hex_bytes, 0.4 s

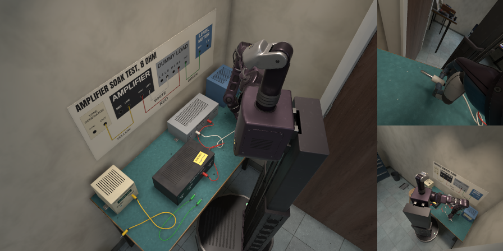R 304 1163 944, 21 97 15, 56 0 -83, 3, tips 15 28 90, 16 49 91, 5 38 53, -8 36 47, -18 35 42. Base. Camera 1234, -1 78 63, 100 2 0

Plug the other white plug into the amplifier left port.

8B9801539800800800FFF800800800800800800800800800800800800800800800800800800
